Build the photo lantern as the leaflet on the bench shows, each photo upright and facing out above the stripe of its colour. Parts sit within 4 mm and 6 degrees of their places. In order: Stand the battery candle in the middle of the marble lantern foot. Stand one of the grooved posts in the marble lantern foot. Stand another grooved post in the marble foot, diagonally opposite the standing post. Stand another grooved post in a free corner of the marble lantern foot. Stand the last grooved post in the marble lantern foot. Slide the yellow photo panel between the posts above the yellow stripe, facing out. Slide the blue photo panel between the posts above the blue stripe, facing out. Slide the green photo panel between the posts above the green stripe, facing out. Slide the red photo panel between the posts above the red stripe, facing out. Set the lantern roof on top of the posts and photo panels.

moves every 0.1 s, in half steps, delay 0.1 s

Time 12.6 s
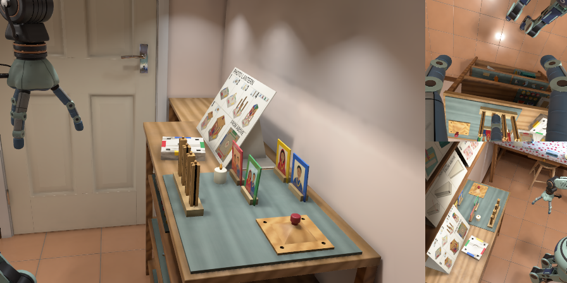C520 R414571446500600500505500600142t500418647i571541647m429541647e350457474

hold
B503501502
B512502507
B523504514
B535507520
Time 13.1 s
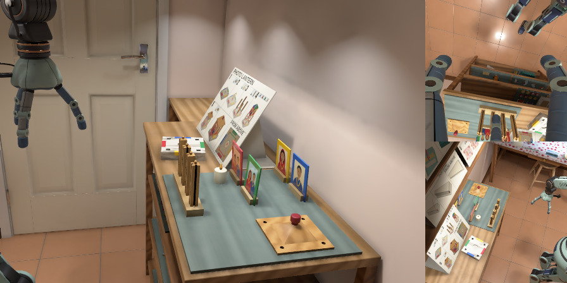C520 R419571448501600500503500600142t500418647i571541647m429541647e355458475

B545510525
B552512530
B558513534
B561514536
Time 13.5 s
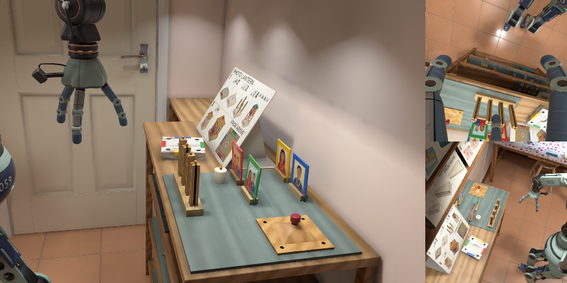C520 R444571460500600500494500600142t500418647i571541647m429541647e377457481

B564514538
B562514537
B559513535
B553512531
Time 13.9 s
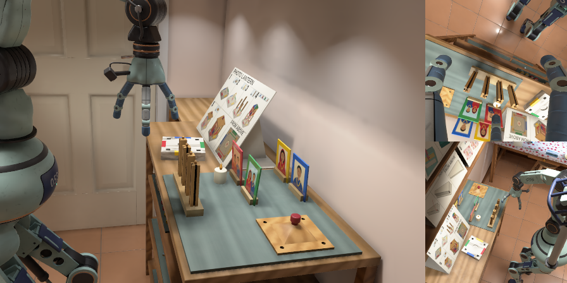C520 R474571478500600500483500599142t500418647i571541647m429541647e404457491

B547510527
B537508522
B527506516
B516503510
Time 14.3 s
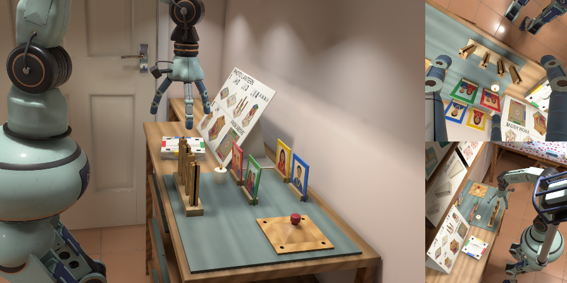C520 R491571491500600500476500597142t500418647i571541647m429541647e421457499

hold
hold
hold
hold
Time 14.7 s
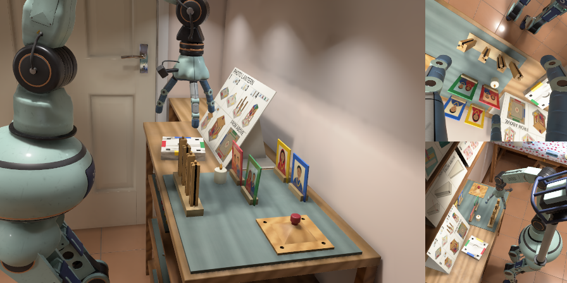C520 R491571492500600500475500597142t500418647i571541647m429541647e422458500

hold
hold
hold
R503504505500508500500t500502500i498499500m502499500
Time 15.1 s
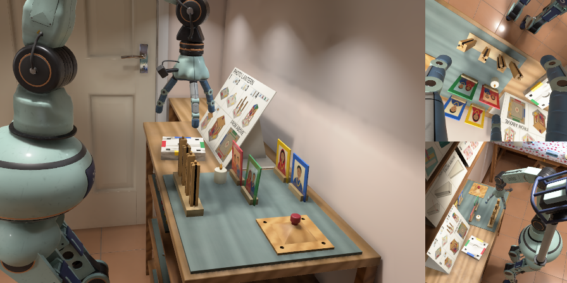C520 R491571492500600500475500597142t500418647i571541647m429541647e422457500

R512510511500520500500t500512500i490494500m510494500
R521518518500534500500i490494500m510494500
R526524526500548500500t500510499i491495499m509495499
R532530532500560500500t500507499i491495499m509495499
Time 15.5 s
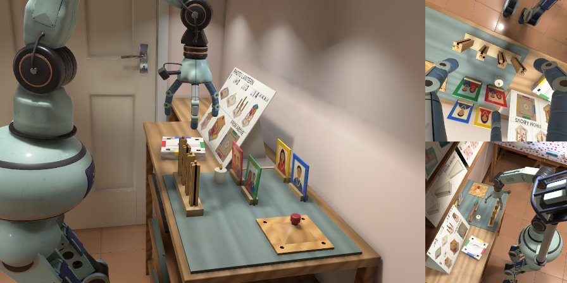C520 R495575496500600500500500600122t500431647i560534647m440534647e427459500

R538534538500568500500t500505500i490495500m510495500
R539536539502572499500t500505500i489494500m511494500
R539536539501574497500t500506500i489494500m511494500
R539536539499574498500t500508500i490494500m510494500
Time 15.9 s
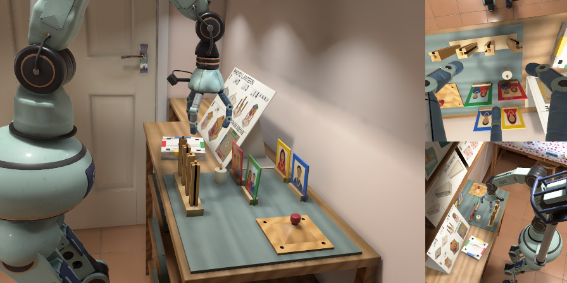C520 R504583504500600500551500586098t500438646i547528647m453528647e439463502

R539536539500574500500t500509500i490494500m510494500
R538536538502570499500t500509500i490494500m510494500
R537534536502568499500t500509500i490494500m510494500
R531528530501556497500t500508500i495497500m505497500
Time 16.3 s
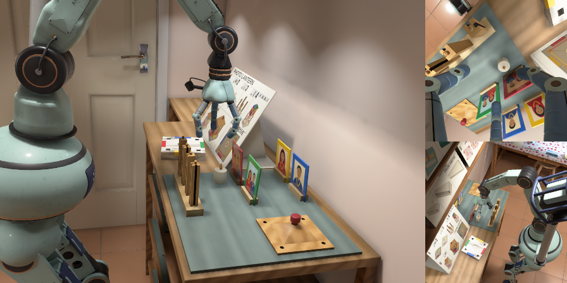C520 R512590512499600500588501547072t500449646i535521647m465521647e449469506

R525524525501546497500t500512500i496497500m504497500
R516516518502534499500t500512500i496498500m504498500
R510510512500522500500t500501500i498499500m502499500
R505504504t500505499i489494498m511494498
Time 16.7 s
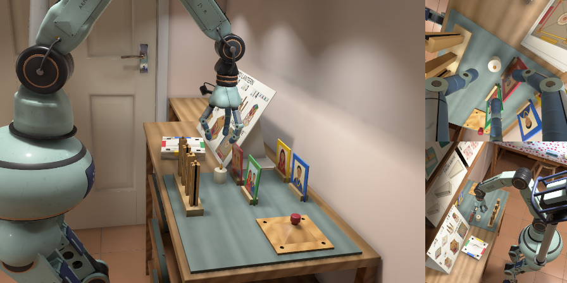C520 R517594516500600500598500522058t500461647i531518647m469518647e454472508

Rt500504500i499499500m501499500
R500500500502500499500t500508499i492495498m508495498
R500500500t500502501i504502501m496502501
hold
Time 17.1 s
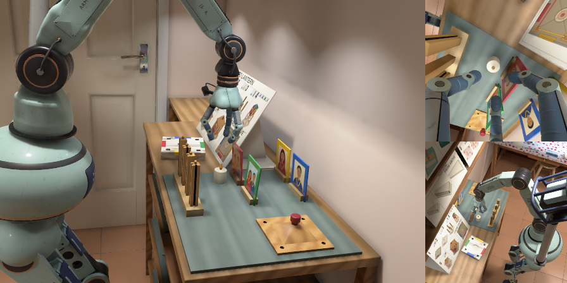C520 R517594517500600500598500521045t500466646i525514646m475514646e454472508

R499502498
R498510494
R500518488
R500522486
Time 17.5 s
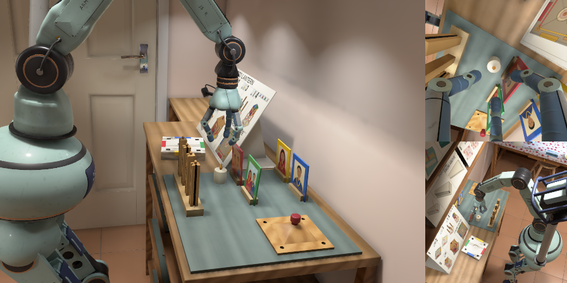C520 R517597515500600500598500521053t500465647i530517647m470517647e455473507

R500524488
R500540493
R501554497
R500560500
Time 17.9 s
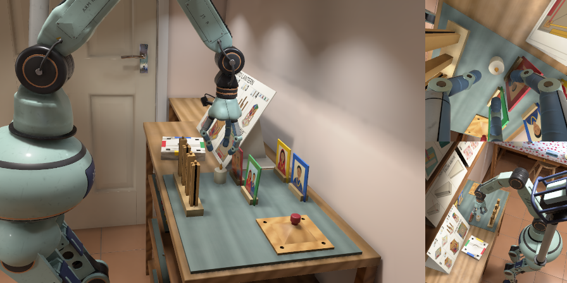C520 R517605513500600500598500521053t500465647i530517647m470517647e460477507

R500556500
R500534500
hold
hold
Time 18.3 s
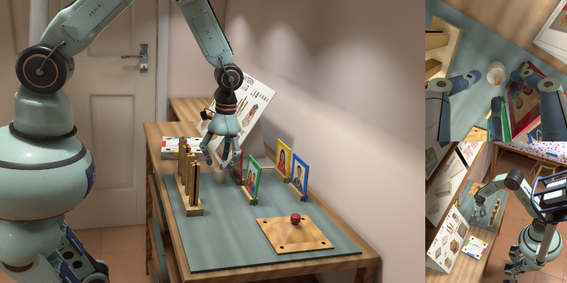C520 R517613513500600500598500521053t500465647i530517647m470517647e465481508

hold
R500506500
R498516501
R498526501
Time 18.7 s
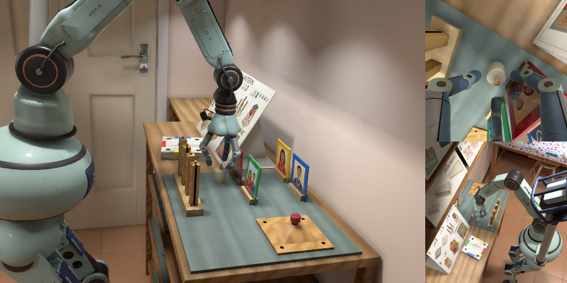C520 R517614513500600500598500521053t500465647i530517647m470517647e466482508

R500534500t500502499i498499499m502499499
R500538500i499499500m501499500
R499536498t500501500i499500500m501500500
R500524500t500504499i495497499m505497499
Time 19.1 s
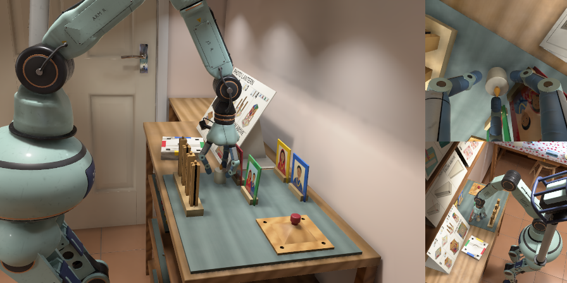C520 R516622513500600500598500521050t500467646i529516647m471516647e470487509

R500512500t500502500i498499500m502499500
R500504500t500506499i492496498m508496498
Rt500499500i500500501m500500501
Rt500503501i497498501m503498501
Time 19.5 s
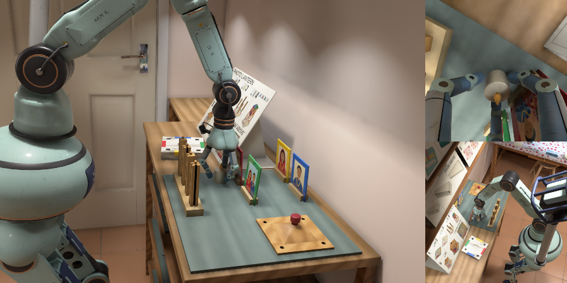C520 R516624513500600500598500521040t500471646i523514646m477514646e471488509

Rt500503501i498498501m502498501
Ri496497500m504497500
Rt500505500i495497500m505497500
Rt500503500i499500500m501500500
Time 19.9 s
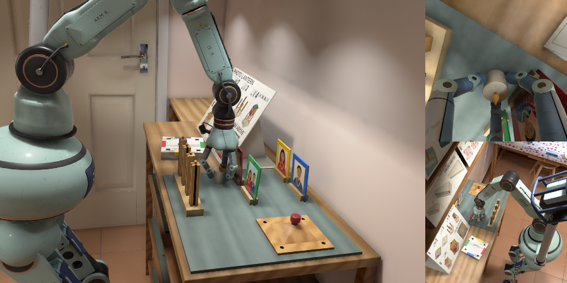C520 R516624513500600500598500521035t500474647i522512647m478512647e471488509

Rt500506497i492496496m508496496
Rt500512495i484491492m516491492
Rt500516492i478488488m522488488
Rt500516493i479488489m520488489
hold
Rt500515494
hold
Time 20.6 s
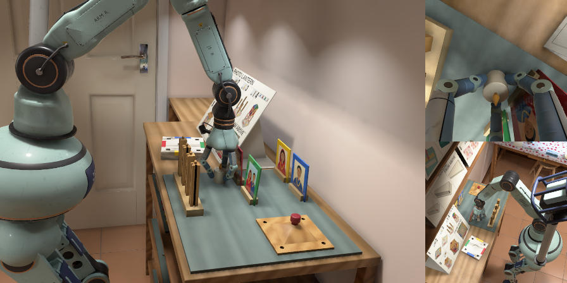C520 R516624513500600500598500521032t500476646i520512646m479512646e471488509

hold
R500488500
R498476504
R489466512
R475464525
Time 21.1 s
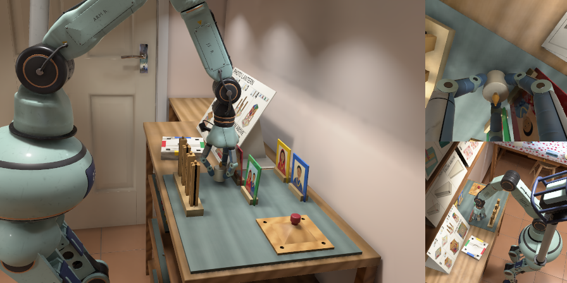C520 R516620514500600500598500521032t500476646i520512646m479512646e468484509

R458466546
R443470564
R440478573
R439484579
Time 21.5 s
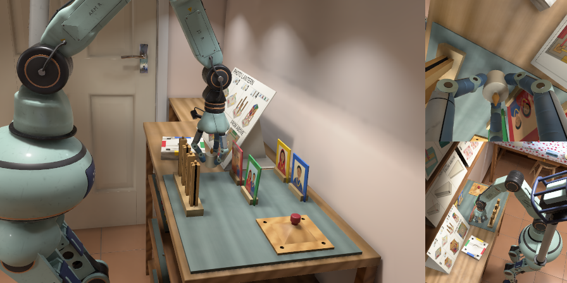C520 R506613525501600500598500521032t500476646i520512646m479512646e459477515

R446490586
R455496590
R460500594
R464502596
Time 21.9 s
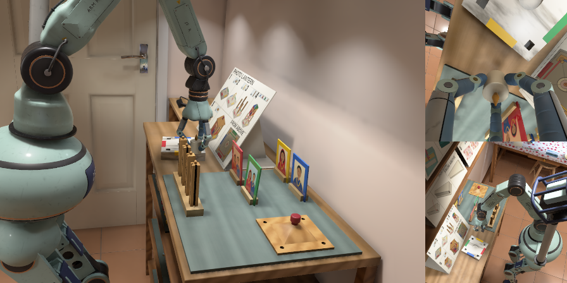C520 R495612544500600499598500521032t500476646i520512646m479512646e453476524

R466506592
R467510587
R471510575
R477510557
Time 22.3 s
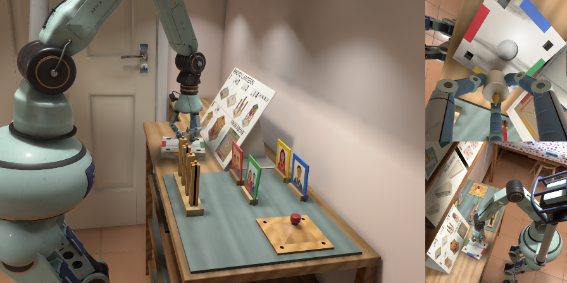C520 R487613564500600499598500521032t500476646i520512646m479512646e451478534

R485510540
R493508526
R497502514
hold
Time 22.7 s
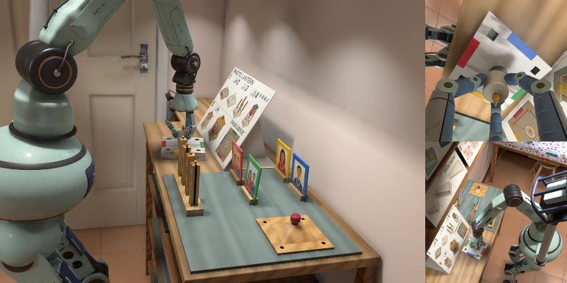C520 R485615572500600500598500521032t500476646i520512646m479512646e451480538

hold
hold
R502504499
R506508498
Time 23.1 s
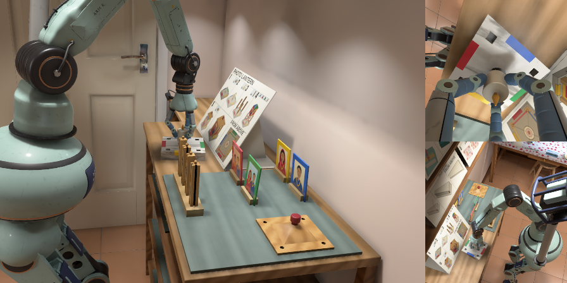C520 R485615572500600500598500521032t500476646i520512646m479512646e451480538

R504514500
R502518499
R500518500
R500518500
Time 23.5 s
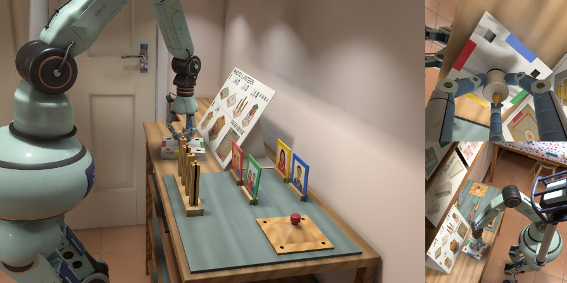C520 R485618572500600500598500521032t500476646i520512646m479512646e453483539

R500514500
R500510500
hold
hold
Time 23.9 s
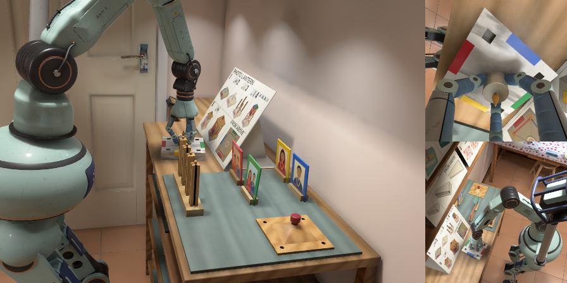C520 R485621572500600500598500521032t500475646i520512646m479512646e454484540

R500504500t500508497i490494495m511494495
Rt500499500i499500500m501500500
Rt500498500i502501500m498501500
Rt500496500i503502500m497502500
Rt500494500i506504500m494503500
Rt500494500i506504500m494504500
